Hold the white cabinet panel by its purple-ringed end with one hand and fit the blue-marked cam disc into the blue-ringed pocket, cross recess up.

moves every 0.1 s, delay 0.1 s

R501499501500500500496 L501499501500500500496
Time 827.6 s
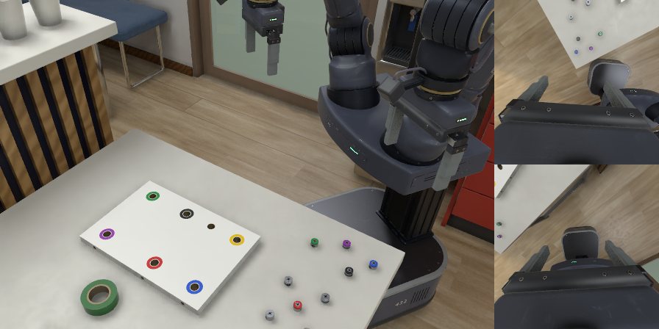C540 R508615478500600500463500593110e546561547 L565613385500600500463500593110e621558440

R496502498499499501500 L500501501499498500500
R490506492497498504487 L500505501498494501488
R481510483495497506500 L499509500497489501500
R474514476494496509481 L499513500497485502482
R470517472493495510500 L497516499496483502500
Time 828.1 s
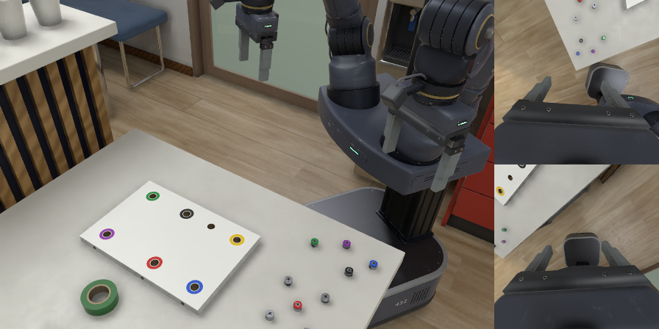C540 R502618472494600495460502591090e545562545 L565616385499600497452502588092e622558441

R470517472492495511491 L498516499496483502492
R469517471492495511500 L498515500495483502500
R468517471492495511492 L499515499495482502492
R468516471492495511500 L498516499496482502500
R468516471492494512491 L498516499496482502492
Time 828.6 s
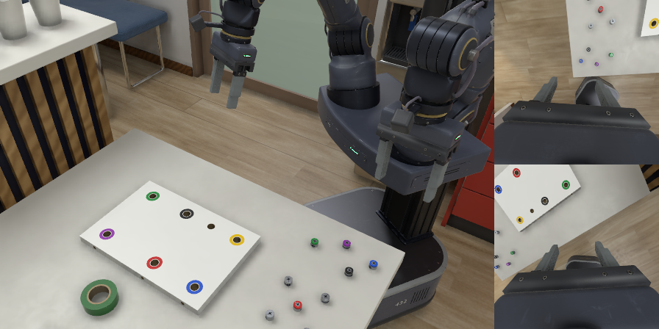C540 R485628456476595481451505587072e539567536 L564625383498599489426506567075e623558442

R469516471492494511500 L498516500495483502500
R469515472492495511491 L499515500495483502492
R469516471492495511500 L499515500496483502500
R469515471492495511491 L499516499496483502493
R469515471492495511500 L498517499496483502500
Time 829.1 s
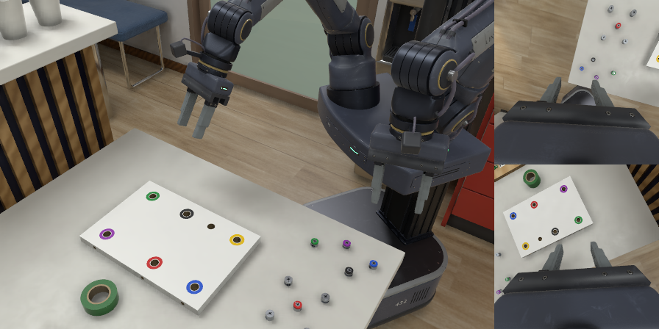C540 R468637440461585465441506581047e533575527 L563634383500598480408508540053e623558442

R469516471492494512492 L498519499496482502492
R470515472492494511500 L498521499495482502500
R470515472492495511494 L498522500495482502492
R472515473492495511500 L498522500495482502500
R475516476492495510500 L499521499496483502494
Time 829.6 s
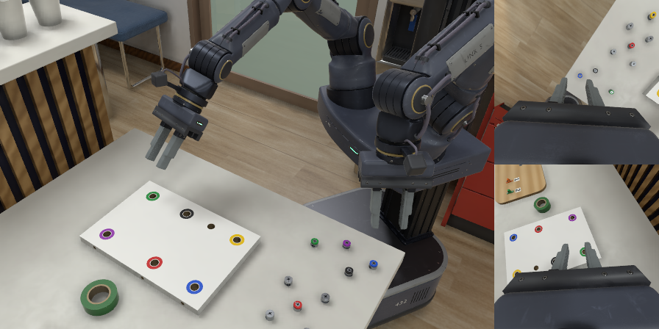C540 R452646424450571450432503574031e526589518 L561646381504596473400506506036e619559439

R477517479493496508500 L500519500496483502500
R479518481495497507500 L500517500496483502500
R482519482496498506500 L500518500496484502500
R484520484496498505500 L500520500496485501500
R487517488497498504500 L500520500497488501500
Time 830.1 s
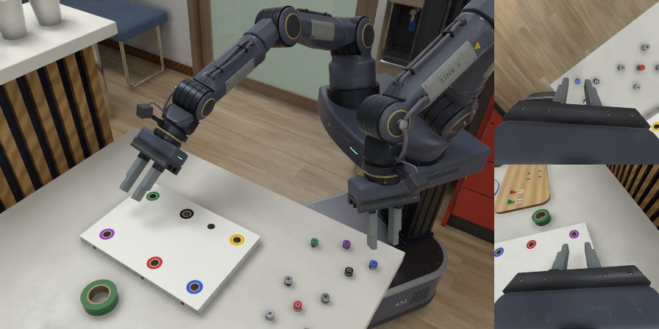C540 R440657412445559441428501569031e520608510 L561657381510594468403502475030e612560436

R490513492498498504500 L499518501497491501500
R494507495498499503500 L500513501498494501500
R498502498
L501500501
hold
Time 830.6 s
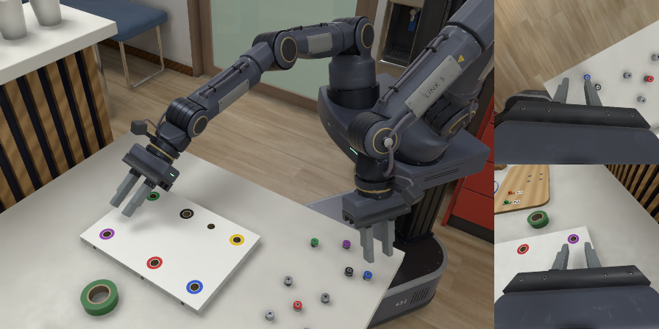C540 R436662409443554438426500567031e518621506 L560664380513593467407500463030e606562433

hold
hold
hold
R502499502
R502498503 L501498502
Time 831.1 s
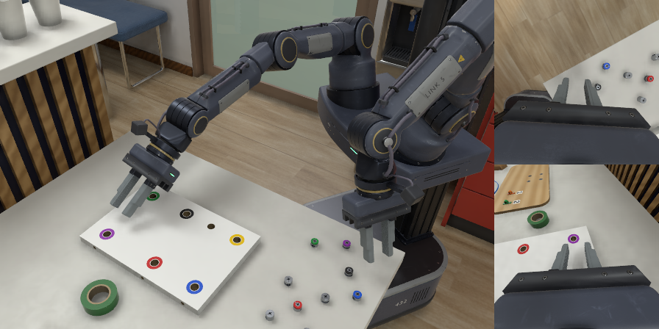C540 R436662409443554438426500567031e518621506 L560664380513593467407500463030e606562433

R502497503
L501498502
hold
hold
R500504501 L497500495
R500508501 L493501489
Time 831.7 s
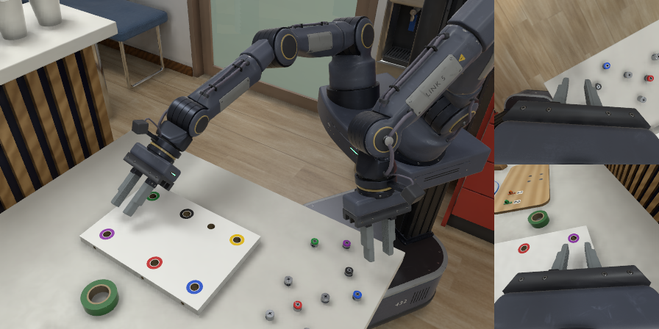C540 R437662409443554438426500567031e518620506 L560664381513593467407500463030e606562433

R500511501 L488502482
R501510501 L485502477
R501508501 L483502474
R501505501 L484502475
R501504501 L487501481
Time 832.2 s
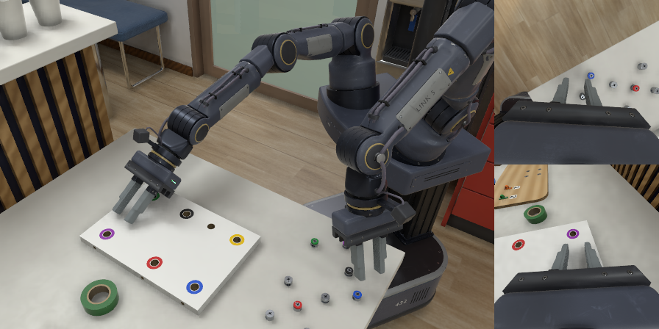C540 R436667409443554438426500567031e518623506 L554665370514593467407500463030e598566428

R501505502 L492501487
L496500493
hold
hold
hold
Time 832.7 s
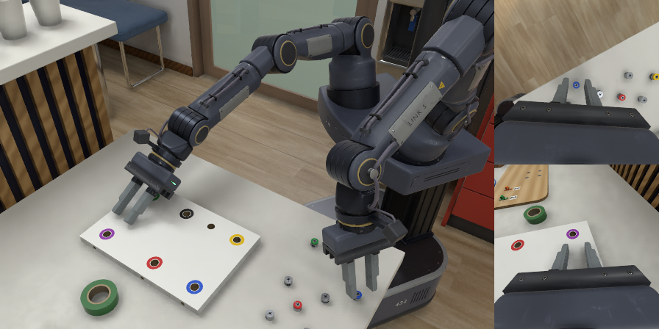C540 R436667408443553437426500567031e518623506 L550666363513593467407500463030e594569424

L500505501
L500510502
L500511502
L500508501
L500504501
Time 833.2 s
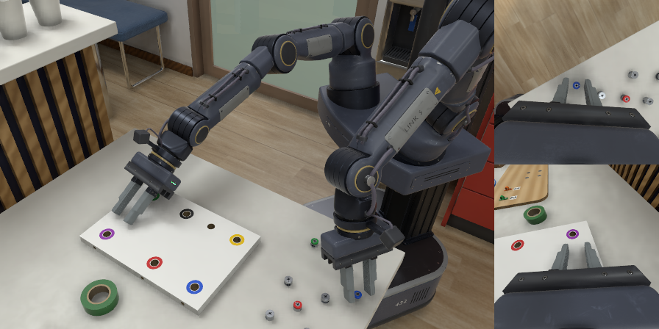C540 R436667408443553437426500567031e518623506 L549670364513593467407500463030e592570424

hold
hold
L500498501500500500470
hold
hold
hold
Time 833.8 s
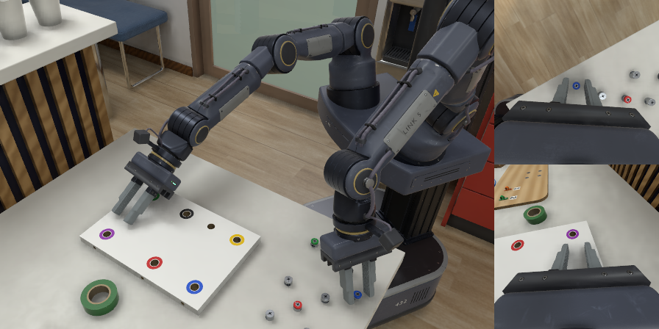C540 R436667408443553437426500567031e518623506 L549671364513593467407500463030e592571423

hold
hold
hold
hold
L501492501
L500484501
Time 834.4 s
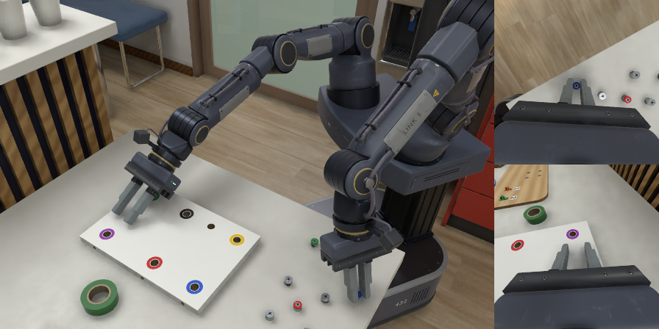C540 R436667408443553437426500567031e518623506 L549671364514593467407500463014e592571423

L496479501500502500500
L489479501500505500500
L477484502500510500500
L466490502500515500500
L459495502500518500500
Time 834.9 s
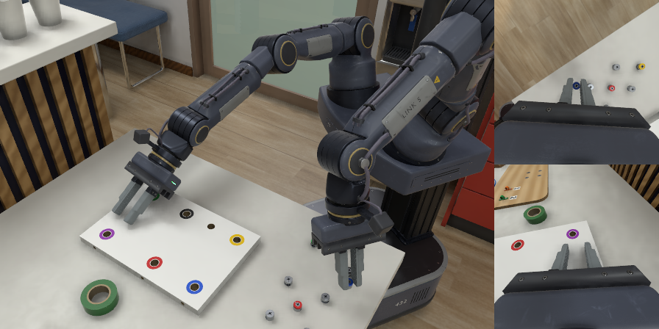C540 R436667408443553437426500567031e518623506 L542662364509593466403500474014e593569425

L457498502499518501500
L457499503499518501500e484513491
L458499503500518500500
L458499502500518500500
L458499503500517501500
